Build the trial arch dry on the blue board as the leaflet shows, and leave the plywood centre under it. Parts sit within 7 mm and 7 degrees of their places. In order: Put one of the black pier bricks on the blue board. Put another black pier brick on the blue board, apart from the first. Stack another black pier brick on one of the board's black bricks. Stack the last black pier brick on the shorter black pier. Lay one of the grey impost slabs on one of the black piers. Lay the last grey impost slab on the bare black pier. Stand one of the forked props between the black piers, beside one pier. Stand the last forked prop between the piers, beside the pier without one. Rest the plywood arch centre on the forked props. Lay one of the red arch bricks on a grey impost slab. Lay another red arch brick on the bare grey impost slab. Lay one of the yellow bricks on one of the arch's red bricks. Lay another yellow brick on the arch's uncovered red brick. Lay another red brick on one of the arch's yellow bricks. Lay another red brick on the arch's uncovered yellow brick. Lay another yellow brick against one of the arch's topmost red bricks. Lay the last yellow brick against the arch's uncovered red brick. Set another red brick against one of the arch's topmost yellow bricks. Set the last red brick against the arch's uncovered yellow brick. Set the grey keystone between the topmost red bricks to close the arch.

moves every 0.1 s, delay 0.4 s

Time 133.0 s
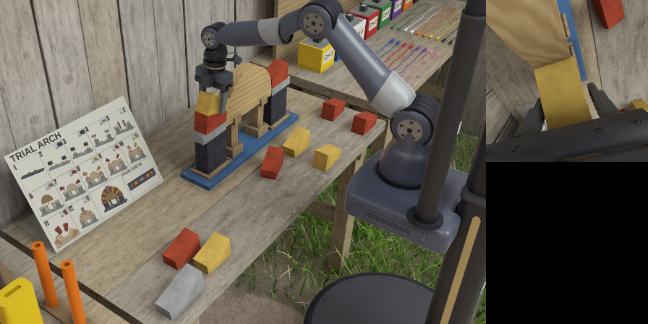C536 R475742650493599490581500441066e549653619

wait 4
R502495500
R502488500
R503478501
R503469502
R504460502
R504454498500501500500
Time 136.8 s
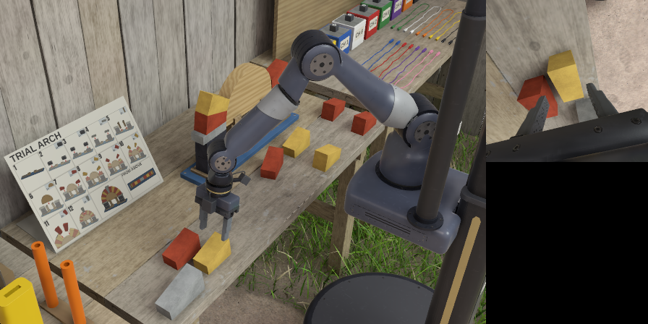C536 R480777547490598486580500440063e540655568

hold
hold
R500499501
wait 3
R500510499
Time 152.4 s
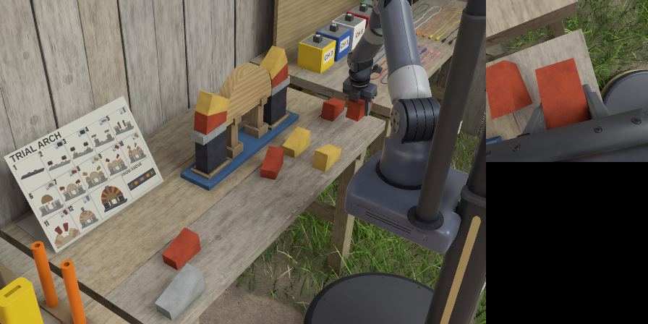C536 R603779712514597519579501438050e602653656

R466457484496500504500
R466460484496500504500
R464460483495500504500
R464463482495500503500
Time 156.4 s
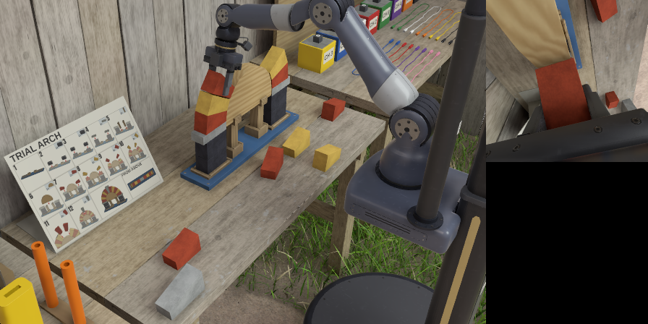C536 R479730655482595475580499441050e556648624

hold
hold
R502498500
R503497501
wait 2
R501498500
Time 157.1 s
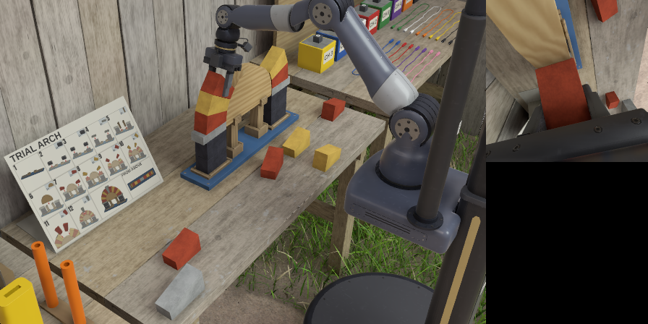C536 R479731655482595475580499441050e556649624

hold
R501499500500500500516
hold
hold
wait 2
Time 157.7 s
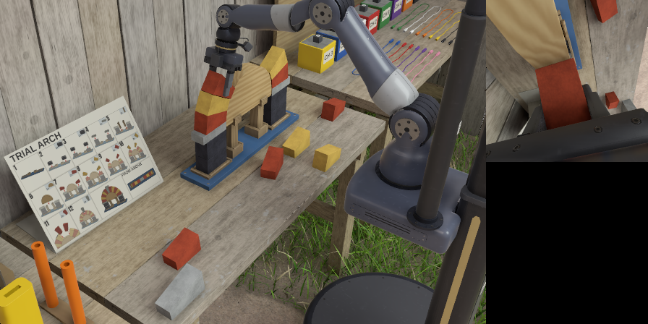C536 R480731655482595475580499441050e556648624

hold
hold
hold
hold
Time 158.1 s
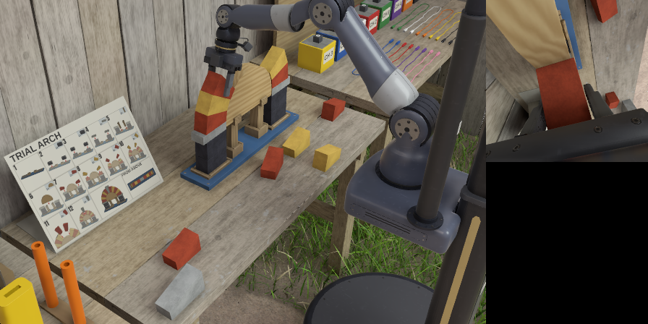C536 R479730655482595475580499441060e556649624

hold
R502495500
R503489501
R504480504
R505472506
R507466506
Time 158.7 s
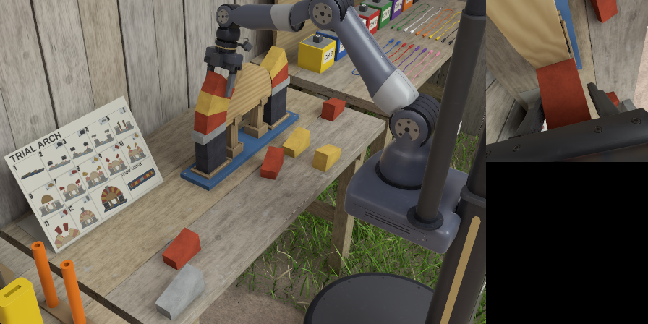C536 R480730655482595475580499441066e556649624

R511464505
R520469503500499500500
R530479500500498500500
R538498497501496500500
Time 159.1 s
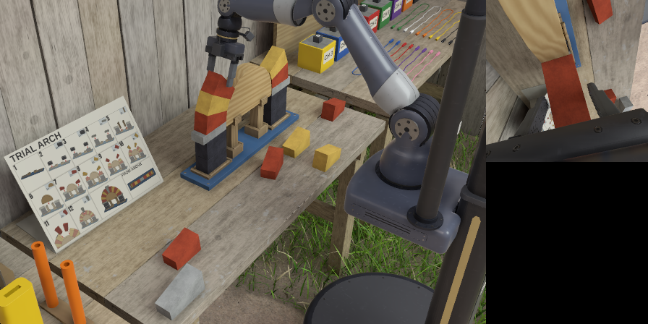C536 R481721657482595475580499441066e558647624

R542515496501495500503
R540529496501494499500
R536538496501494499500
R531543495501494499500
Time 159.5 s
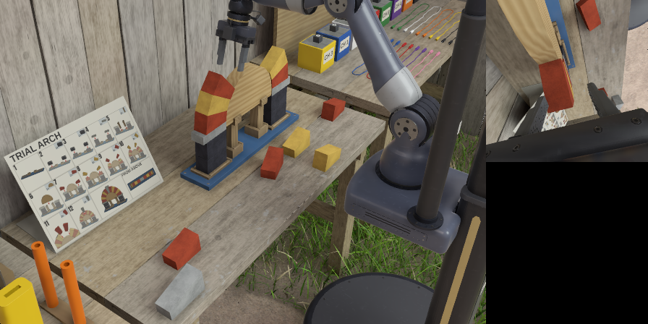C536 R491710658482595475582500442066e565640622

R527545496501494500500
R524547496501494500500
R522547496500494499500
R519547496501494499500
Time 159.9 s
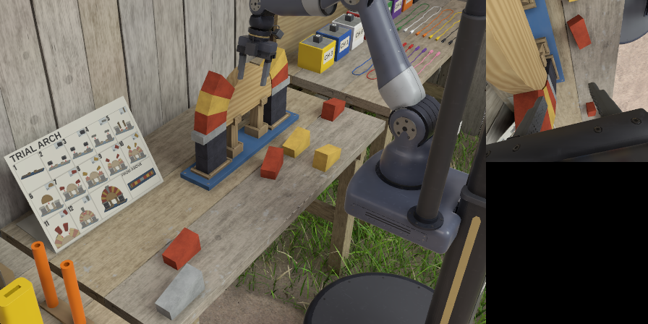C536 R507724656485596475586500449069e573634619

R517548496501494500500
R516549496501494500500
R514549496501494500500
R511544496501495500500
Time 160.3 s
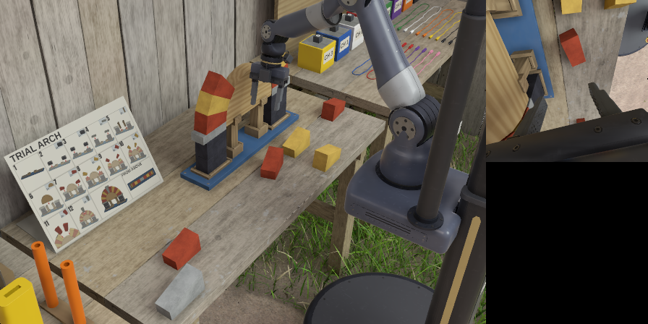C536 R517745654488596474591500458069e573636623

R508538496501497500500
R504528496
R502519497
R501509498
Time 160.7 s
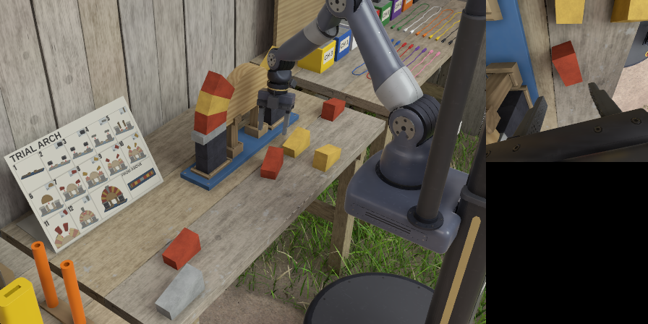C536 R523767652491596474594500466069e567643630

hold
hold
hold
R500511499500499500500
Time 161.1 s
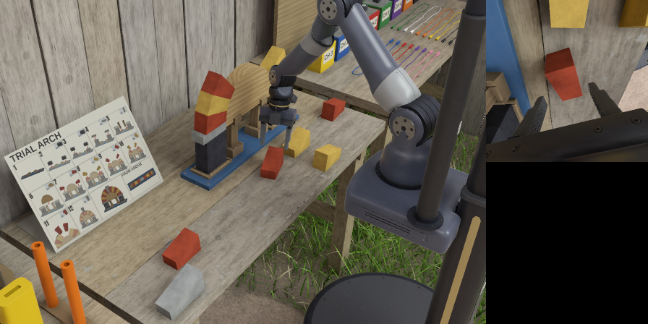C536 R525778651491596475595500468069e563650634

R499524496
R498533494
R498537493
R499530495
R499519496500500500500
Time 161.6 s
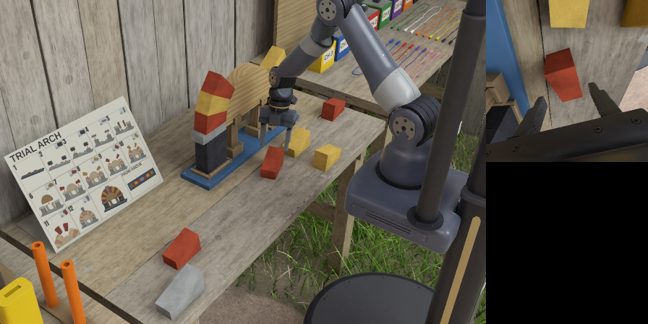C536 R525780651491596475595500468069e562652635

R500511497
R500506498
hold
hold
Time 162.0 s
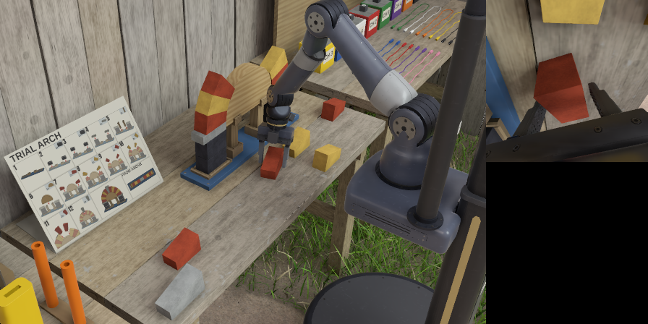C536 R524795648492596475595500468069e555662639

R501499500500500500472
hold
hold
hold
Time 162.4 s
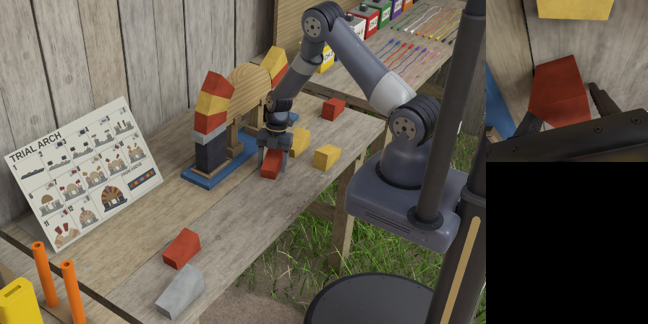C536 R523798648492596475595500468069e554665639

hold
hold
hold
hold
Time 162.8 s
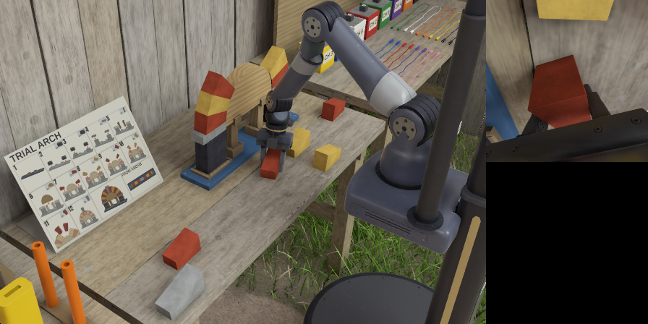C536 R523798648492596475595500468050e554665639

R501495500
R501489500
R501479501501500500500
R502470502
R503458505503502499500
R505452508505503498500
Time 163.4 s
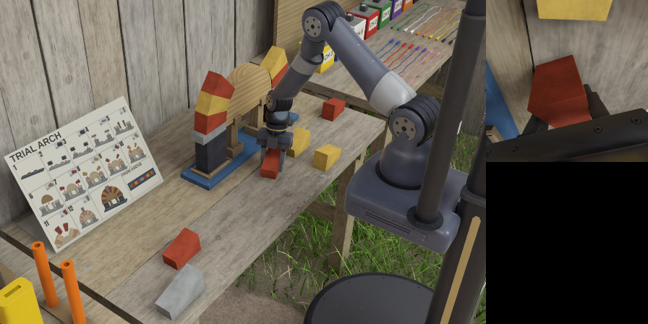C536 R523797648492596475595500468050e554664639

R505448511506504498500
R506449513507504497500
R505449516508504497500
R504449517508505497500
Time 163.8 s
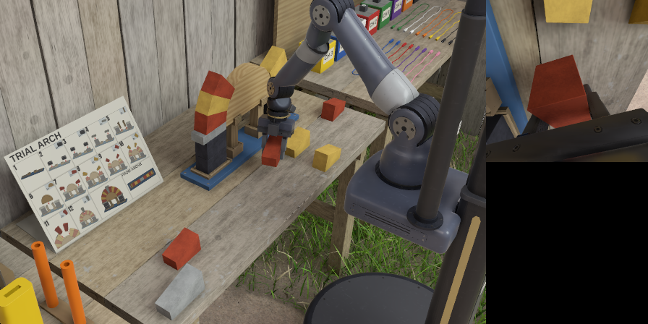C536 R524783649492597478594500467050e558655635

R504449520507505497500
R504451521507504497500
R504451524507504496500
R503452526508505496500
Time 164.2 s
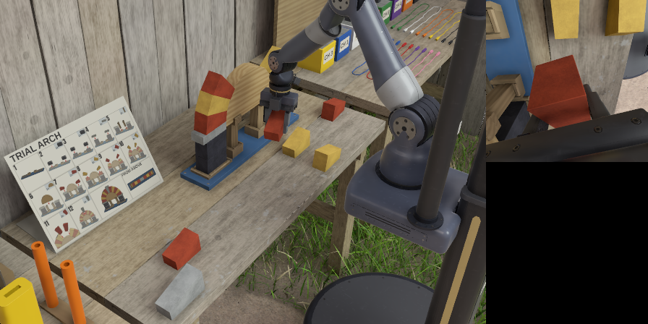C536 R526761655495599489592500461050e568640626

R501454529508505496500
R500457531507504496500
R499459536507504496500
R498464538507505496500
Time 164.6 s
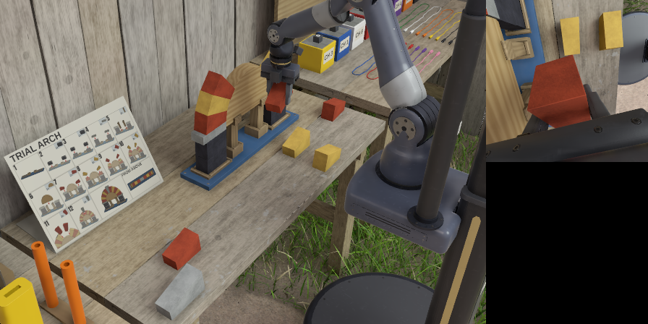C536 R528740665501600500589499455050e576632619

R496469543507505496500
R494477546507504496500
R492488548507504496500
R491498548507504496500
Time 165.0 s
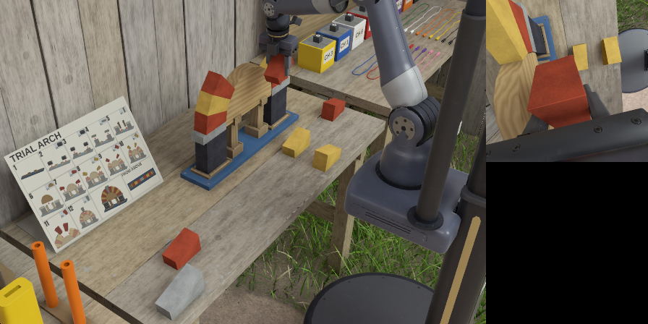C536 R527722680507599510586499449050e579631618

R491510541506503497500
R493518530504502498500
R496518517
R499515508
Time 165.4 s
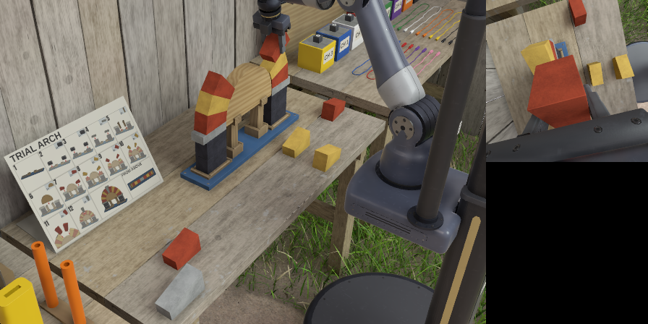C536 R524715700515597519582499443050e573638627

R500507502
hold
hold
hold
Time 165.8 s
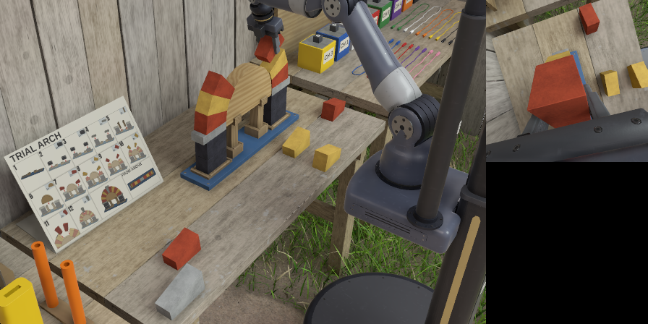C536 R521723712518596523581499441050e566649637

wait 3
R500498499
hold
hold
R501498499
R502502499
R502509499
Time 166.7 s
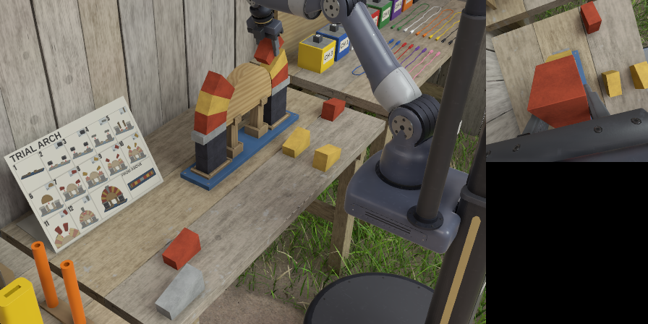C536 R521724712518596523581500441050e566650637

R502512500501501500500
R501510500
R501506499
R501503499
R501500500
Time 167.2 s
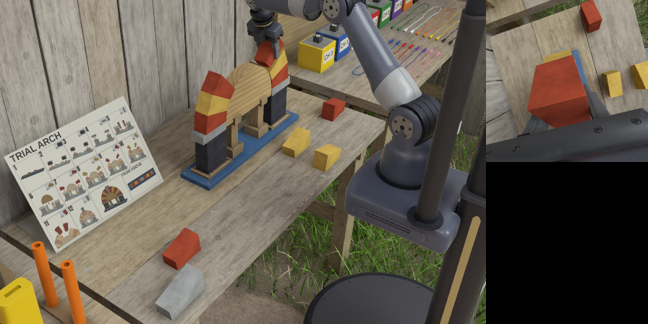C536 R521727712518596523580500441050e566651637

R501499500
hold
R500498499
hold
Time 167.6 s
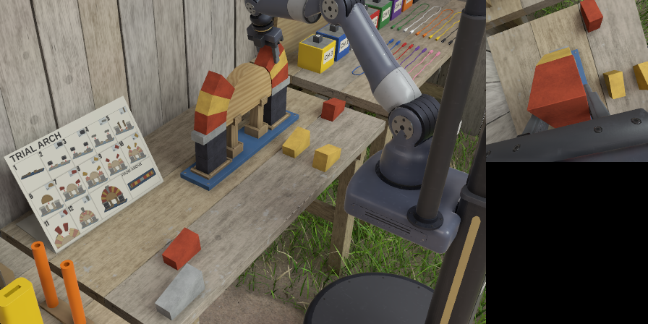C536 R521731712518595524580500440050e565651638

hold
R501498499
R501499499500500500516
hold
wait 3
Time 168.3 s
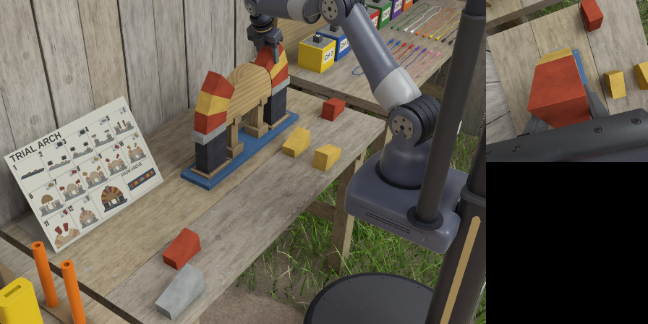C536 R521731713518595524580500440050e565652638

hold
R501495499
R500489498
R498480496
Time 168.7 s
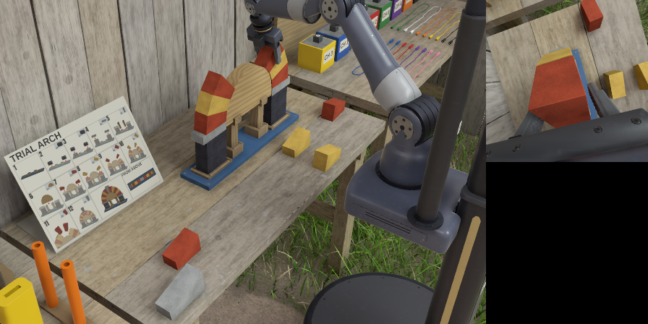C536 R521731712518595524580500440066e565652638

R497472494
R496463491
R497457488499500501500
R503461483496500503500
R511470478494500504503
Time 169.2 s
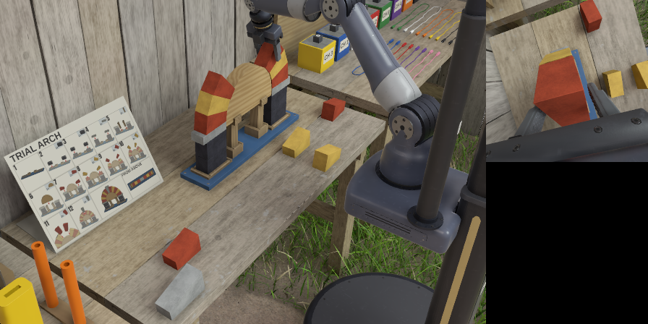C536 R521726712518595524580500440066e565651637

R521487473492500505500
R528503471491500507500
R531518473490500508500
R531529476489500508500
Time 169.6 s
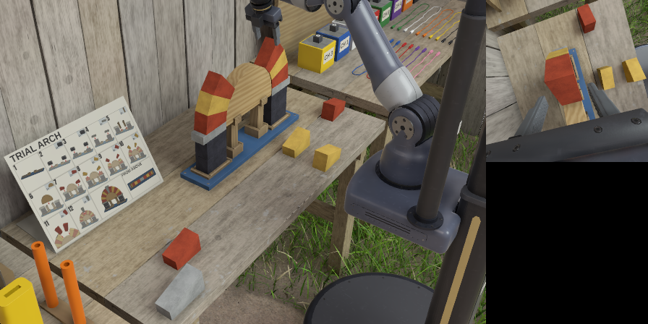C536 R520710707516596521580500440066e568645633

R529537480488500508500
R527540484488500508500
R523542488489499508500
R521546490489499508500
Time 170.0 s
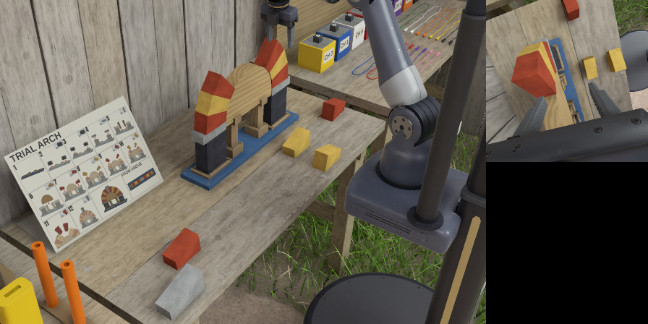C536 R530710695506599509580500440069e579634626

R517546493489500508500
R515547495489500508500
R513548497489500508500
R511550498489500508500
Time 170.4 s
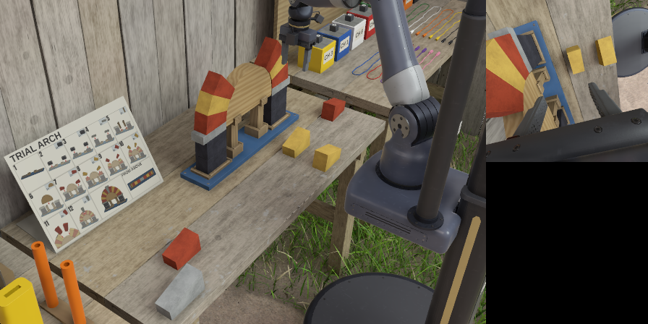C536 R542728687494599491580500441069e586633628

R506548499491500507500
R503547497494500505500
R499543494497500502500
R495536492
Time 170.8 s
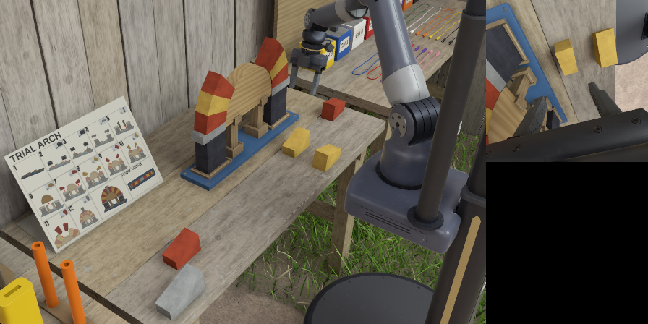C536 R548749685482595475580500441069e587641640

R495527492500500500500
R497519494
R499508498
hold
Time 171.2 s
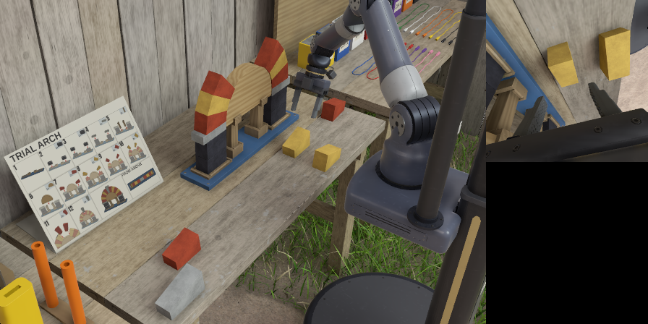C536 R550769684475590466580500441069e586653652

hold
hold
R499506497
R497514495
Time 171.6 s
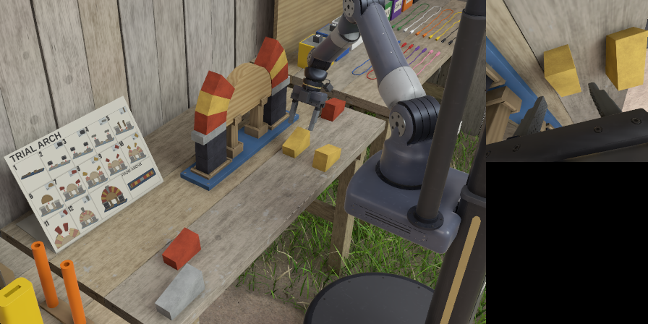C536 R548778682475590465580500441069e583658655

R496520494
R496524493
R496525493
R496525493
R496521494501500501500
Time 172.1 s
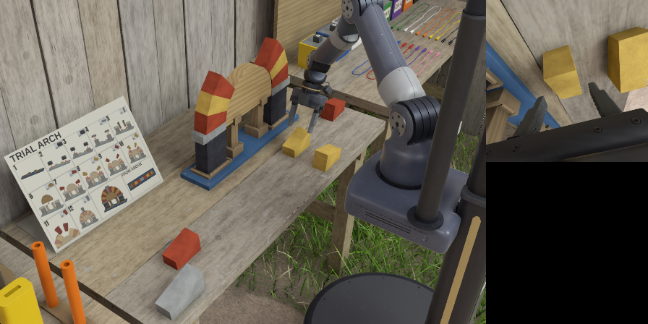C536 R547781681475590465580500441069e582660656

R497516495
R499510497
R499505498
R500502499500500500500
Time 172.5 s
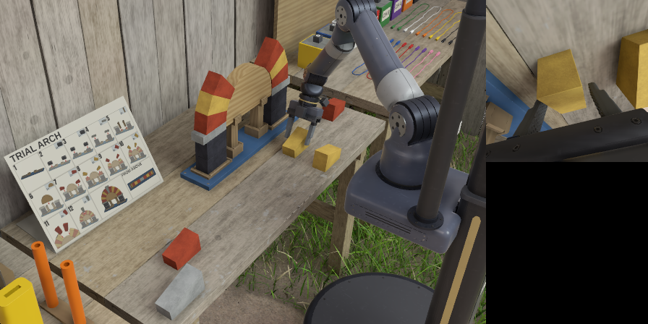C536 R545792678475590465580499441069e579667659

R500500499
hold
R500499499500500500472
hold
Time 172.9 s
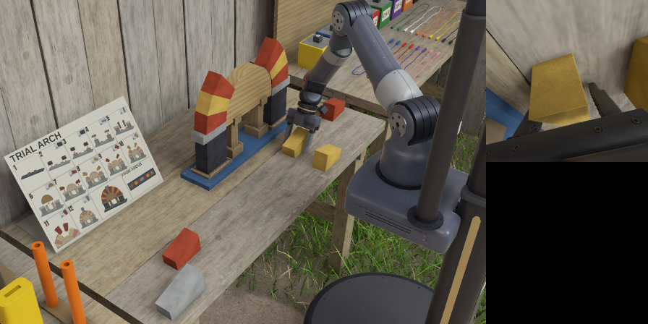C536 R544797677474590466580500441069e577671660

R501499500
hold
hold
hold
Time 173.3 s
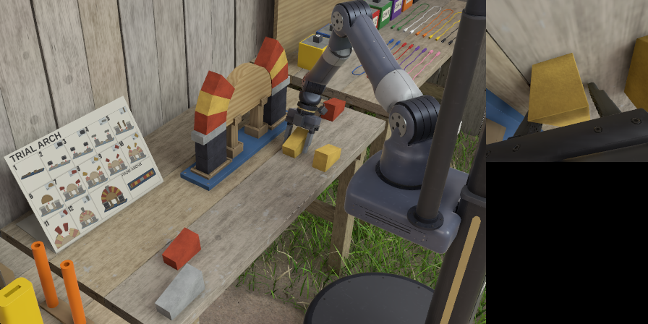C536 R544798677475590466580500441063e577671660

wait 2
R501495500
R501489500
R500479500
R500471499
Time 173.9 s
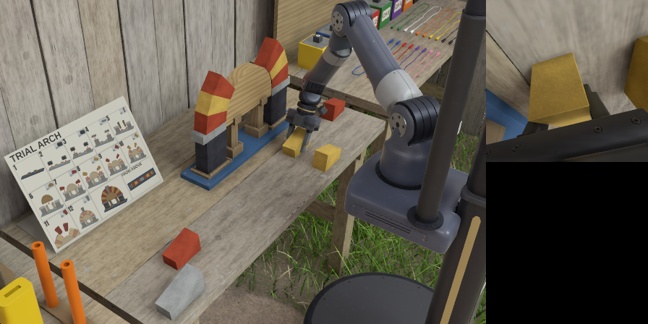C536 R544798677475590466580500441050e577671660

R500460499502500499500
R500453499504500497500
R499450500507500494500
R499449501510500492500
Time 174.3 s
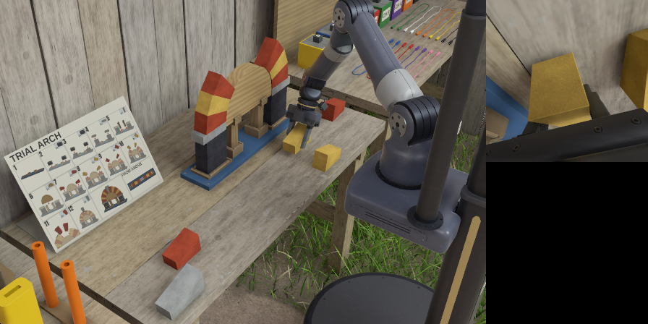C536 R544792677474590466580500440050e578668658

R497448502512500492500
R495448502512500492500
R494448503511500491500
R493448505511500491500
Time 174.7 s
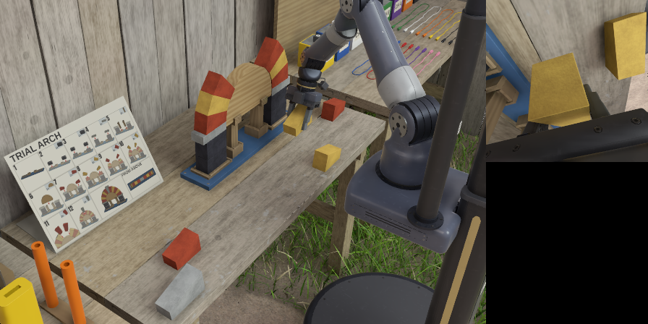C536 R544772677480594473580500440050e580652649

R491449507511500492500
R489450508511500492500
R485450510512500492500
R482451513512500492500
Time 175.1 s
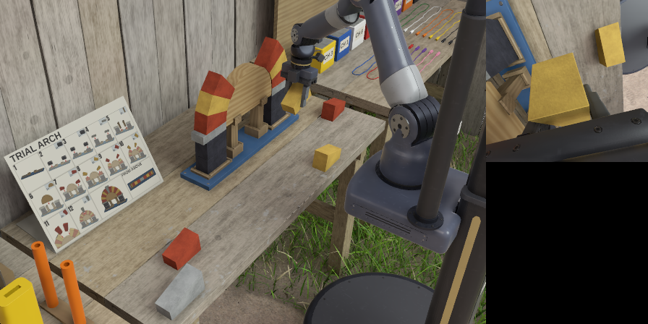C536 R541750678493599490580500441050e581638633

R479455516512500491500
R476460520512500491500
R471468525511500492500
R468477529511500492500
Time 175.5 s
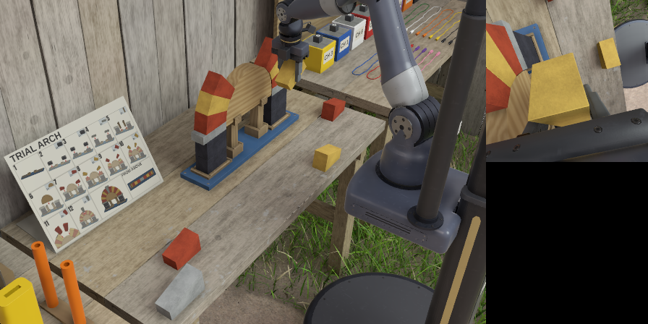C536 R536729682506600508580500441050e581631622

R470491529509500494500
R475501525506500496500
R485507518504500498500
R492509512
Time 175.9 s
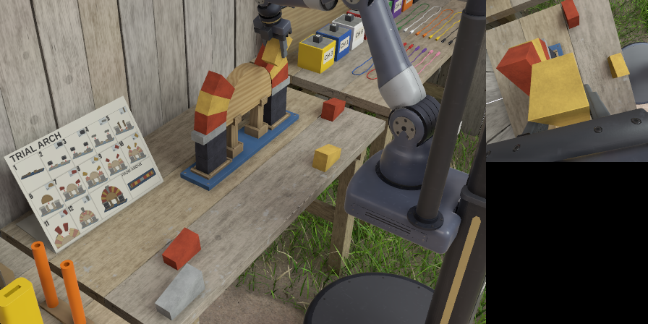C536 R524714692519595524580499441050e574634621

R498505505
hold
hold
hold
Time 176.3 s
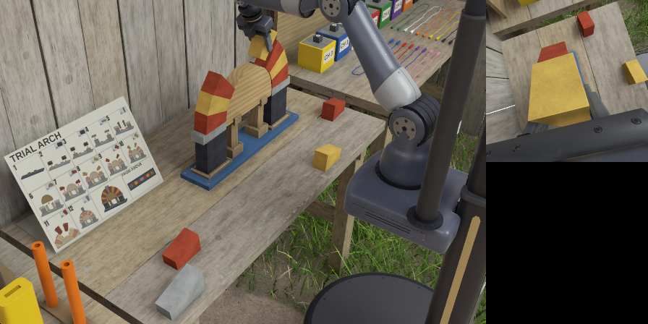C536 R514715702524592532580499440050e563645628

R503505501
R504511503500499500500
R504511504
R503507503
R503505501
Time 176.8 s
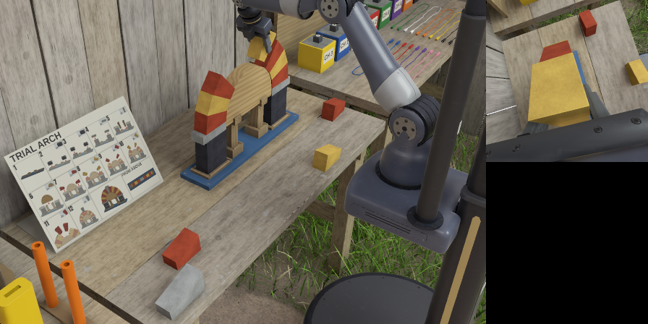C536 R514716703524592532580500441050e562647629

R502502500
R501500500
R501499500
hold
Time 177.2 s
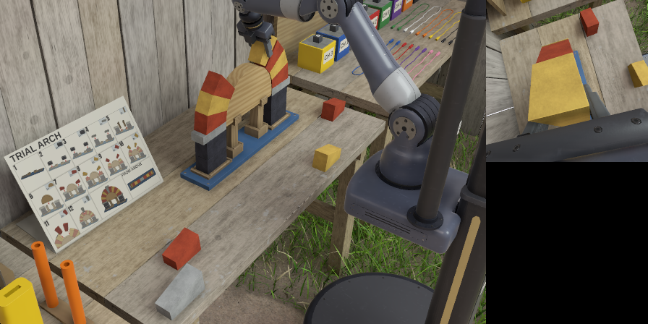C536 R515721704524592532581500441050e562648631

hold
R501499499500500500516
hold
hold
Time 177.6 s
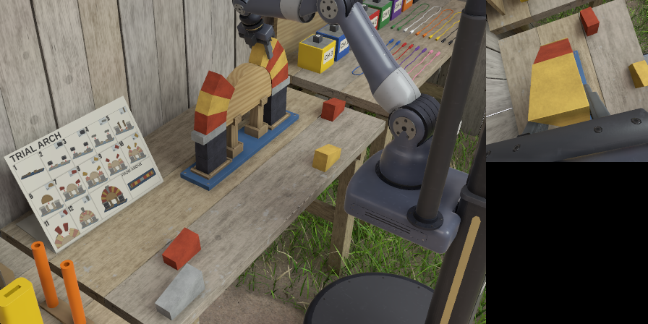C536 R515723705524592532581500441050e562648631

hold
R501500500
hold
hold
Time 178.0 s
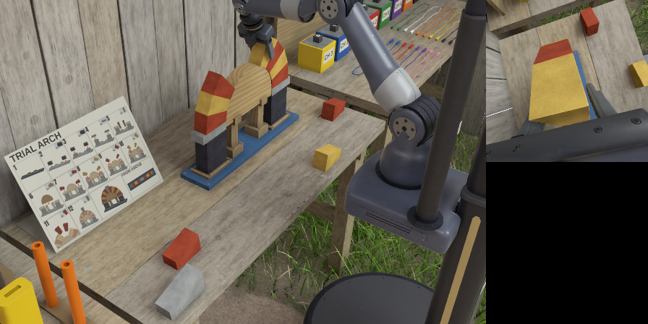C536 R516723705524592532581500441065e562648631

hold
R500494498
R499487496
R498480494
R496474492
R494466491
